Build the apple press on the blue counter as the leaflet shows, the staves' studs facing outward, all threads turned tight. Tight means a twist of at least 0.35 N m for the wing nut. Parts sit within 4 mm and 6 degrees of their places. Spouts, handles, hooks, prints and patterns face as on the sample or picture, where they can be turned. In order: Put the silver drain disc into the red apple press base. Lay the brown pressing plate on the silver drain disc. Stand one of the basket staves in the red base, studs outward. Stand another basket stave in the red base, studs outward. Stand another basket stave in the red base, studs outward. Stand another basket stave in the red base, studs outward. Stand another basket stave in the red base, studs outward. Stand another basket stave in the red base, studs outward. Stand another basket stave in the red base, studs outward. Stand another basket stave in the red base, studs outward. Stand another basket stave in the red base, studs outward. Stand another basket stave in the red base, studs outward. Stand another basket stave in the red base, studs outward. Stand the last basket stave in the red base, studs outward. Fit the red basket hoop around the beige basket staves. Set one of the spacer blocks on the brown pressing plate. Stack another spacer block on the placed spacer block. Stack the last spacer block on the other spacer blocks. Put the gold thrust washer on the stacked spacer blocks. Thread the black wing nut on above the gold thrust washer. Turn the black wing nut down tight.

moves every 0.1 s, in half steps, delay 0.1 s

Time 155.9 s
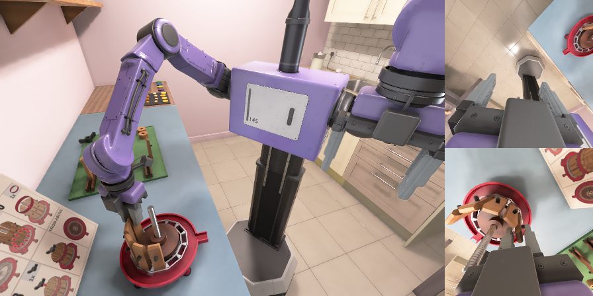C534 R442615336499600500404499527025e458514406 L556553309500600500419500559094e636521322

R460448584500480500500
R449472605500478500500
R444494617502476499500
R443502619502476499500
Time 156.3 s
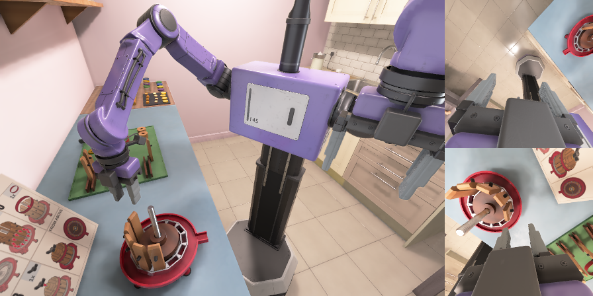C534 R437606347499600500402499518040e455508417 L557553309500600500419500559094e636521322

R443504619502474499500e461496607
R444504621502474499500
R443504622502474499500
R441506623502476499500
